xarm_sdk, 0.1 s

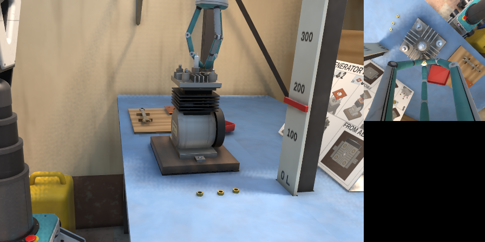R 619 -157 1014, -5 -5 -100, -22 97 -4, 12, tips 0 -12 200, 10 6 200, -11 6 200. Camera 443 -1052 1121, 13 95 -29, 99 -12 5
arm.set_servo_cartesian([618.7, -157.4, 1013.9, -177.7, -3.4, -167.2])
arm.set_gripper_position(60)
arm.move_thumb(0.0, -12.5, 199.7)
arm.move_index(10.5, 6.0, 199.8)
arm.move_middle(-11.4, 6.4, 200.1)

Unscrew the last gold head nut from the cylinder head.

arm.set_servo_cartesian([618.8, -157.5, 1010.6, -176.7, -2.5, -187.7])
arm.set_gripper_position(0)
arm.move_thumb(0.0, -9.7, 199.6)
arm.move_index(6.5, 4.1, 197.8)
arm.move_middle(-6.4, 3.4, 198.1)
